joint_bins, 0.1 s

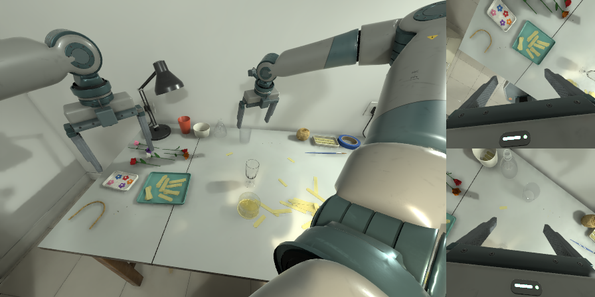R joints -23 118 10 105 98 -59 45, 559 -572 222, 25 -12 -96, -34 -94 3, 128. L joints 105 9 -86 89 105 -96 81, 570 -56 299, 0 0 -100, 0 -100 0, 128. Torso joints 637. Camera 122 -55 622, 60 -47 -64, -62 -79 0

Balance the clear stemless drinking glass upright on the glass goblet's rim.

114 130 132 119 124 139 135 255 128 128 128 128 128 128 128 255 128
